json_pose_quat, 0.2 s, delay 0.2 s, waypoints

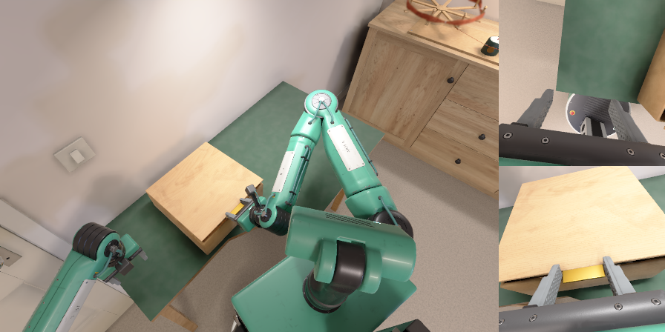R 424 -15 151, 75 19 -64, 24 -97 0, 60. L 415 344 203, 0 0 -100, 24 -97 0, 80. Base. Camera 29 182 1019, 48 -31 -82, -57 -82 -2
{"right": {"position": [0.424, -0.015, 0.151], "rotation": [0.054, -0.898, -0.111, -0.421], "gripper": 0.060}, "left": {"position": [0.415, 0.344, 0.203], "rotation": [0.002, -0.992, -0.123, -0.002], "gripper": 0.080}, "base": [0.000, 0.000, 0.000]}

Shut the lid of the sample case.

{"right": {"position": [0.419, -0.015, 0.135], "rotation": [0.052, -0.901, -0.112, -0.416], "gripper": 0.050}, "left": {"rotation": [0.000, -0.992, -0.125, 0.000]}, "base": [0.000, 0.000, 0.001]}
